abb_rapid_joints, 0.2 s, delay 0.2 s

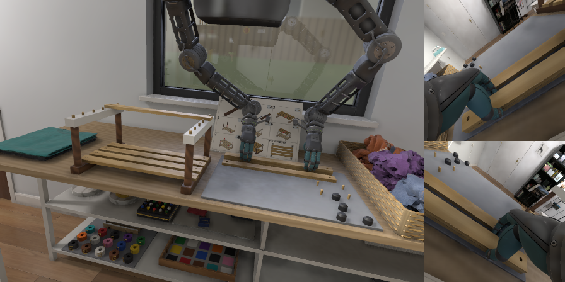R joints -29 -3 -79 55 -75 -69 117, -59 93 33, 1 0 -100, 100 0 1, 35, tips 15 22 124, 21 71 125, 4 72 125, -13 72 122. L joints -18 55 -96 83 -73 -65 149, -58 343 34, 1 0 -100, -100 2 -1, 35, tips 15 -22 124, 21 -71 125, 4 -72 125, -13 -72 122. Torso joints 710. Base. Camera 988 116 426, -94 -17 -31, -21 98 8
T_ROB_R: MoveAbsJ [-28.7,-3.0,-79.0,55.4,-74.9,-69.0,116.6], vmax, fine, tool0;
T_ROB_R: g_MoveTo 34.8;
T_ROB_R: Set_thumb [14.9,21.9,124.4];
T_ROB_R: Set_index [21.2,71.4,125.0];
T_ROB_R: Set_middle [3.6,71.9,124.9];
T_ROB_R: Set_ring [-12.7,71.9,121.7];
T_ROB_L: MoveAbsJ [-18.1,55.3,-96.1,83.2,-73.1,-65.4,148.9], vmax, fine, tool0;
T_ROB_L: g_MoveTo 34.8;
T_ROB_L: Set_thumb [15.2,-21.8,124.2];
T_ROB_L: Set_index [21.2,-71.4,125.4];
T_ROB_L: Set_middle [3.7,-71.9,125.3];
T_ROB_L: Set_ring [-12.8,-71.7,121.7];
Set_torso [709.6];
Set_base [0.0,0.0,0.0];

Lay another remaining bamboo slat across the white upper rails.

T_ROB_R: MoveAbsJ [-32.5,3.8,-78.8,72.0,-74.1,-72.5,107.6], vmax, fine, tool0;
T_ROB_R: g_MoveTo 19.8;
T_ROB_R: Set_thumb [16.9,43.9,118.9];
T_ROB_R: Set_index [20.9,59.9,122.1];
T_ROB_R: Set_middle [3.7,65.5,123.0];
T_ROB_R: Set_ring [-12.5,68.8,121.0];
T_ROB_L: MoveAbsJ [-18.0,62.2,-97.9,96.0,-71.7,-68.9,143.5], vmax, fine, tool0;
T_ROB_L: g_MoveTo 20.1;
T_ROB_L: Set_thumb [16.9,-42.4,118.7];
T_ROB_L: Set_index [20.8,-60.6,123.0];
T_ROB_L: Set_middle [3.8,-66.1,124.0];
T_ROB_L: Set_ring [-12.6,-68.0,120.9];
Set_base [0.0,-0.1,0.0];
